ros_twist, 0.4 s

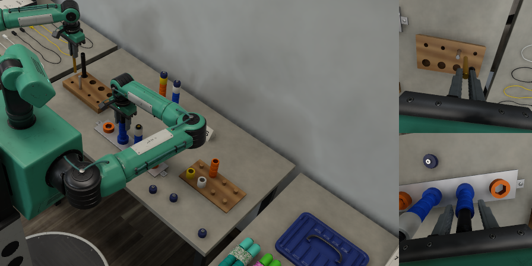R 499 48 110, 0 0 -100, -4 100 0, 46. L 562 422 218, 0 0 -100, 1 100 0, 12. Base. Camera -439 -969 1477, 59 40 -71, 65 -75 12

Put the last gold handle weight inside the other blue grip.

right_twist: {linear: {x: 0.001, y: -0.005, z: 0.150}, angular: {x: 0.00, y: 0.00, z: 0.00}}
right_gripper: {position: 0.046}
left_twist: {linear: {x: -0.029, y: -0.172, z: 0.084}, angular: {x: 0.00, y: 0.00, z: 0.00}}
left_gripper: {position: 0.007}
cmd_vel: {linear: {x: 0.000, y: 0.000}, angular: {z: 0.000}}
